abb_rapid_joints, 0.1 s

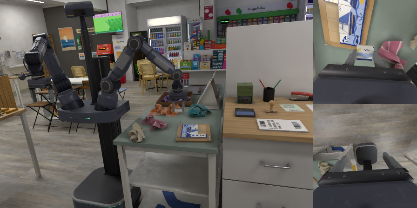R joints -46 35 -18 83 -7 74 33, 446 4 306, 0 0 -100, 0 -100 0, 110. L joints 85 21 -12 91 8 49 -86, 35 654 134, 0 -1 -100, 23 -97 0, 49. Torso joints 558. Base. Camera 1336 953 576, -91 -31 -28, -30 95 -8
T_ROB_R: MoveAbsJ [-46.4,35.4,-17.8,82.7,-7.2,73.8,33.5], vmax, fine, tool0;
T_ROB_R: g_MoveTo 110.0;
T_ROB_L: MoveAbsJ [84.8,20.9,-11.6,91.1,7.5,48.8,-85.7], vmax, fine, tool0;
T_ROB_L: g_MoveTo 48.9;
Set_torso [558.1];
Set_base [0.0,0.0,0.0];

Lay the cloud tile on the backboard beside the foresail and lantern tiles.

T_ROB_L: MoveAbsJ [85.9,24.3,-8.6,85.5,5.6,50.7,-97.1], vmax, fine, tool0;
T_ROB_L: g_MoveTo 42.9;
Set_base [0.2,0.0,0.0];
